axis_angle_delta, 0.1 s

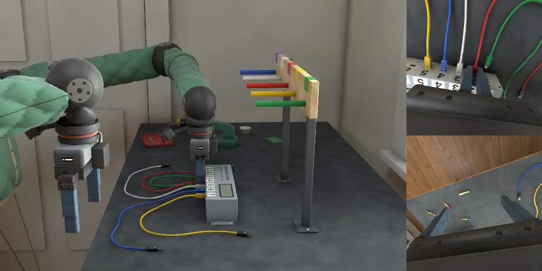R 592 -583 173, 0 0 -100, 0 100 0, 110. L 743 -86 38, 0 0 -100, -9 100 0, 10. Camera 856 -1351 528, -8 96 -28, 100 8 -1

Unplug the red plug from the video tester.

right position: 0.1 0.0 0.0; rotation: -0.64 -0.77 -0.03 0.1
left position: -0.9 -0.1 0.0; gripper: 0.0
